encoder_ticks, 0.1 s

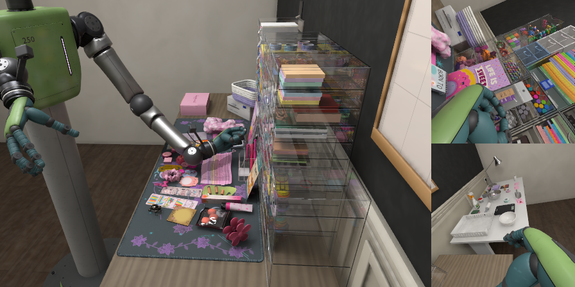R joints 39 58 -36 139 21 -106 141, 500 -294 344, 72 25 -65, 25 -96 -10, 96, tips 15 -12 123, 21 106 124, 4 106 125, -13 107 122, -28 104 102. L joints 29 9 -32 49 93 74 35, 686 322 140, 94 19 29, 20 -98 1, 0, tips 18 -35 107, 19 -53 108, 7 -44 67, -10 -41 60, -21 -40 54. Camera 1064 -628 655, -42 77 -48, 89 46 -2
2489,2707,1642,3630,2287,837,3648,96,15,-12,123,21,106,124,4,106,125,-13,107,122,-28,104,102,2378,2150,1685,2604,3107,2884,2443,0,18,-35,107,19,-53,108,7,-44,67,-10,-41,60,-21,-40,54

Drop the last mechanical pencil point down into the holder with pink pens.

2489,2707,1642,3630,2287,837,3648,96,15,-12,123,21,106,124,4,106,125,-13,107,122,-28,104,102,2378,2151,1685,2605,3107,2884,2442,1,18,-33,107,19,-54,108,7,-44,67,-10,-41,59,-21,-40,54
